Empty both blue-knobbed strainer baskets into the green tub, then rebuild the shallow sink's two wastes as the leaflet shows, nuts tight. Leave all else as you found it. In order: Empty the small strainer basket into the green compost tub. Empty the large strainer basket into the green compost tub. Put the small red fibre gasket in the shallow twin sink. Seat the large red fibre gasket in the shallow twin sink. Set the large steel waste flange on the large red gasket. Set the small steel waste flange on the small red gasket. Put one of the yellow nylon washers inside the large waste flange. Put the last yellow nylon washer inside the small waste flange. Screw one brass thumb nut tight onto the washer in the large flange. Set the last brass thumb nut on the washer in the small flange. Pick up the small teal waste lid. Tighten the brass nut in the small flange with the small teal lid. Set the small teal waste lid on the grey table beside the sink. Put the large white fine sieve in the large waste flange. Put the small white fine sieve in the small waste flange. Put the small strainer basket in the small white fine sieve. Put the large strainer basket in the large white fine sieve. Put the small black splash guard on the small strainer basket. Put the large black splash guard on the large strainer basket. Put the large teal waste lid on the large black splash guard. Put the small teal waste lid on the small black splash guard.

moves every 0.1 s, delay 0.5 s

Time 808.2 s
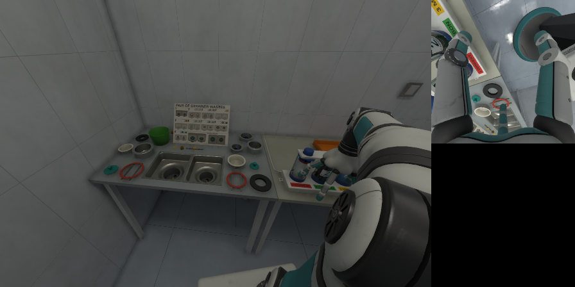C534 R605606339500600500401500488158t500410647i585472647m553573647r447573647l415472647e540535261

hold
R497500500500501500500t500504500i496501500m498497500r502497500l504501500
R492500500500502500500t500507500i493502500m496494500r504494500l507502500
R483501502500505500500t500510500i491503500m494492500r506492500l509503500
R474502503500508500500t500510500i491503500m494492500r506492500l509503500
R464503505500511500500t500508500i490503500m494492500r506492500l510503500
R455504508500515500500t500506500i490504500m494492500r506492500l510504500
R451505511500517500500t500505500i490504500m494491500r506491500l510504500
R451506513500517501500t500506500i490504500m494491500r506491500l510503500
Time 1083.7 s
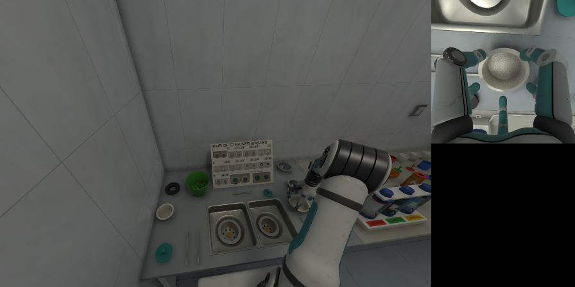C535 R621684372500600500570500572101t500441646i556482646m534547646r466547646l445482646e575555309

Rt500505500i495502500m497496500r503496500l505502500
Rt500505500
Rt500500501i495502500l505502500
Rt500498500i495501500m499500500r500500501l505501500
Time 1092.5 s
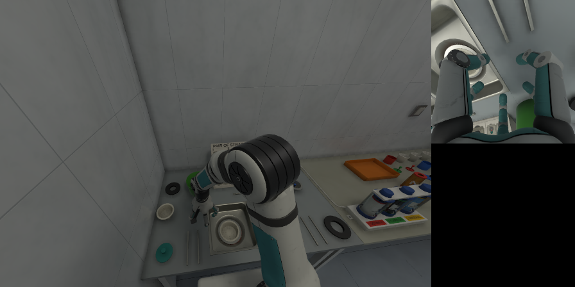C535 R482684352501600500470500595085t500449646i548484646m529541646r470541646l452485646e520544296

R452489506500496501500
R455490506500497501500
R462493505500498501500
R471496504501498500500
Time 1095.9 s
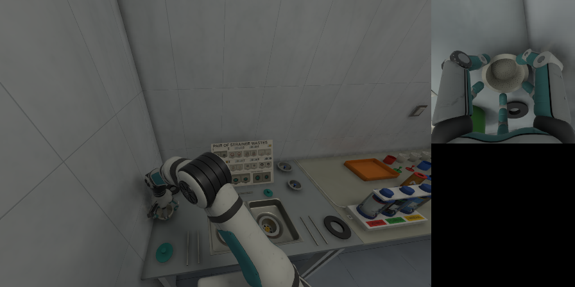C535 R432686360499600500458500591083t500450647i547484646m529540647r471540647l453485646e494562306

Rt500502500m499498500r503496499l503501500
Rt500507499i494502499m496495499r505492498l507503498
Rt500508498i493502498m496494498r506490497l509503497
Rt500507498i494502498
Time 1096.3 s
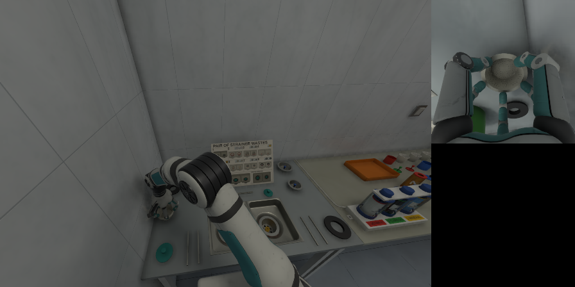C535 R432686360499600500458500591074t500456646i542486646m526537646r473537647l457486646e494562306

R501498498
R501494498r504492498
R501489499t500506500i497501500m498497500r504494499l504502500
R501485499t500504500i497501500r503496500
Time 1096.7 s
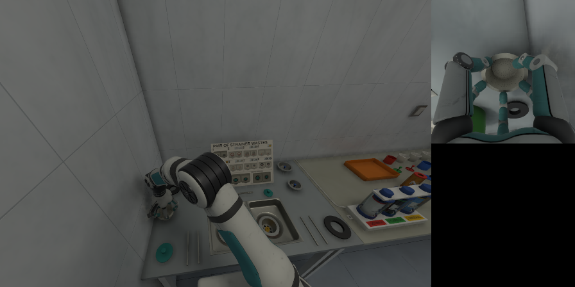C535 R432686360499600500458500591071t500456647i538487646m524533646r474537647l459486647e494563306

R501487499t500496502i506498503m503505503r497505503l495498503
R501493500m504506502r496506502
Rl494498502
R501499499
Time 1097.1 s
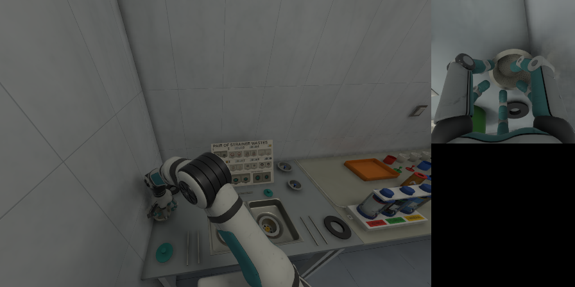C535 R432686360500600500458500591057t500462645i533489644m521528644r478530645l466489644e494562305

R501499499i501500500
R501495499t500497500i504499500m502503500r497503500l496499500
R501490499t500493500i507498500m504506500r496506500l493498500
R501485499t500491500i509497500m506508500r494508500l491497500
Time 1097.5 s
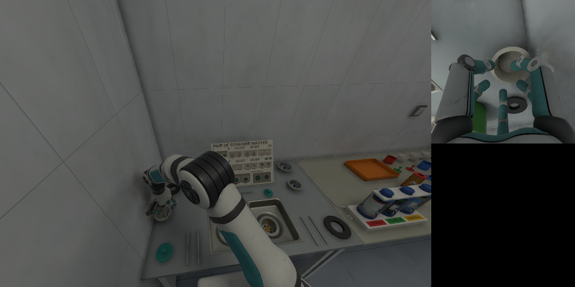C535 R432681360500600500458500591059t500461646i535488646m522530646r478530646l465488646e496560304

R501483499
R501490499
R501501499m501501500
R501505499
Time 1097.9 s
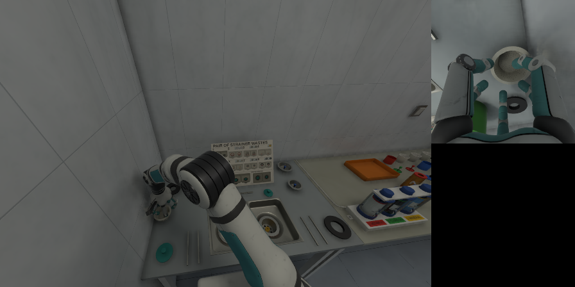C535 R432681360500600500458500591064t500460647i538488647m524532646r477532646l462488647e496560304

hold
hold
hold
hold
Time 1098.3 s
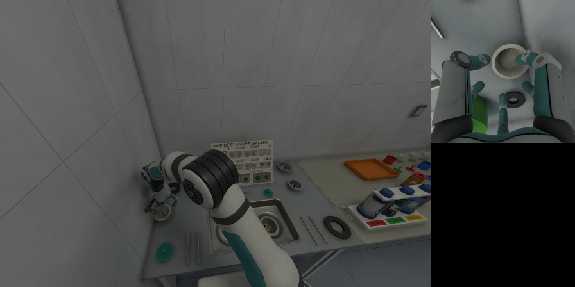C535 R432675360500600500458500591083t500451647i547485647m529540646r471540646l453485647e497558303

R504502502
R509505506
R515509512
R519513515
R516517512
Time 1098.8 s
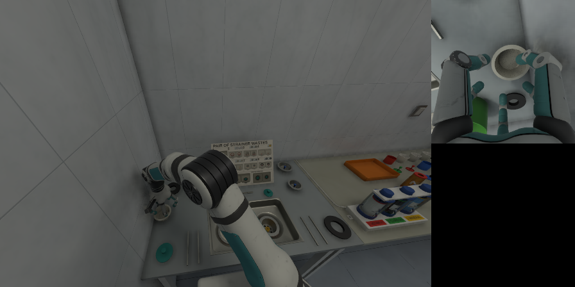C535 R432677360500600500458500591084t500450647i547485647m529540646r471540646l453485647e497559303

R510518507
R505519502
R502519499
R504513497
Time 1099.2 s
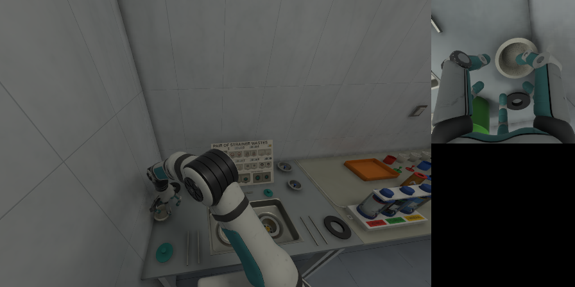C535 R436680364500600500458500591084t500450647i547485647m529540646r471540646l453485647e498559305

R507506496
R510501495
R512499494
R513498495
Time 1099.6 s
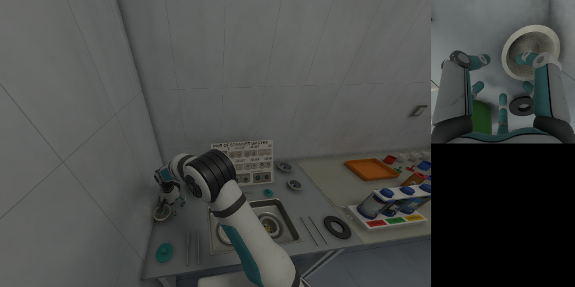C535 R440689366500600500458500591084t500450647i547485647m529540646r471540646l453485647e497563309

R513499496
R513499496
R514499496
R512499496
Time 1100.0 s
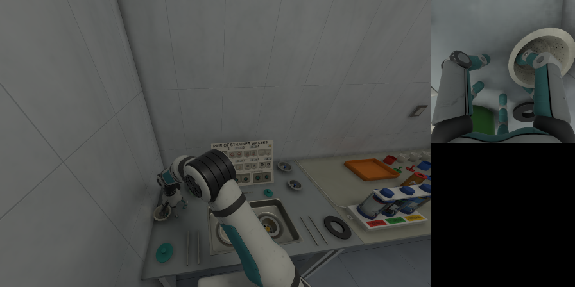C535 R443692365500600500458500591084t500450647i547485647m529540646r471540646l453485647e497563309

R510498497
R505494498
R500489500
R496482500
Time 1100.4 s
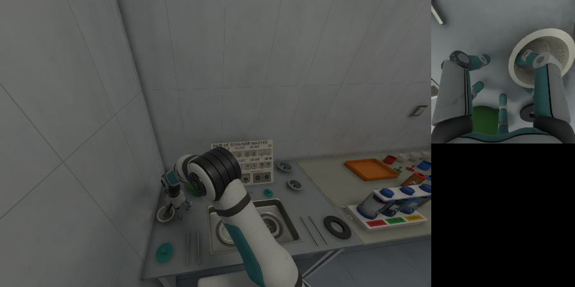C535 R448692363500600500458500591084t500450647i547485647m529540646r471540646l453485647e500560308

R493477499
R486478495
R479482489
R475485486
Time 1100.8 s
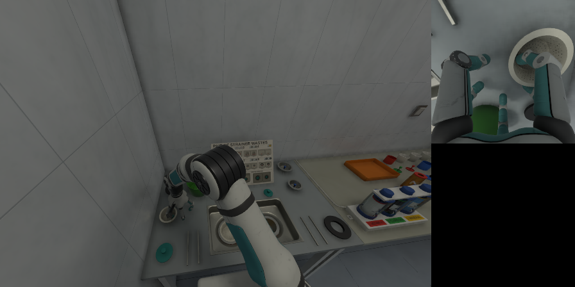C535 R451690362500600500458500591084t500450647i547485647m529540646r471540646l453485647e502558307

R476487485
R482490489
R489493493500500500500
hold
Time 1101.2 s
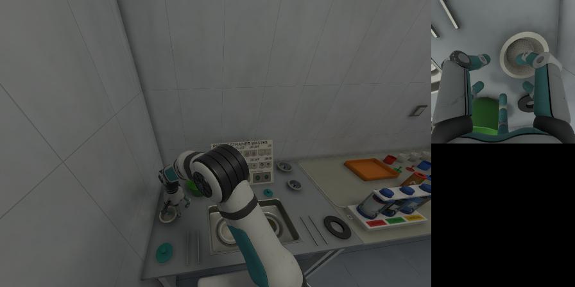C535 R447683362500600500458500591084t500450647i547485647m529540646r471540646l453485647e503556304

hold
R501499499
R501499499
hold
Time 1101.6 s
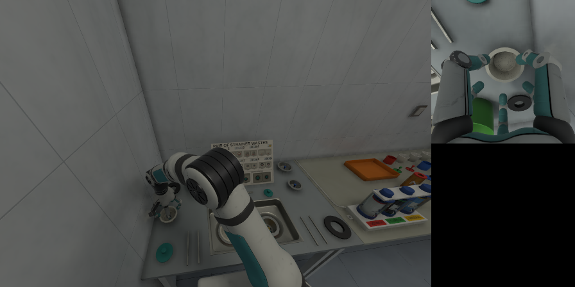C535 R437677356500600500458500591084t500450647i547485647m529540646r471540646l453485647e500556301

hold
R501502499
R502506499
R502511498
R502515498
R501515498
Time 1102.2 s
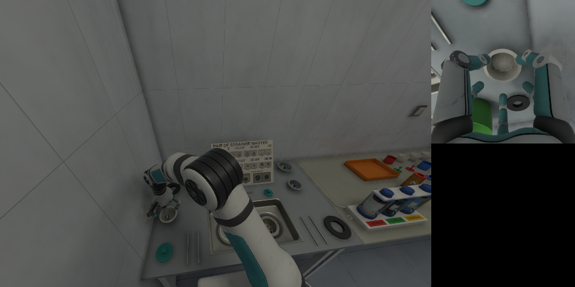C535 R436677356500600500458500591084t500450647i547485647m529540646r471540646l453485647e499556301

R501512499
R501509499
R501507499
hold
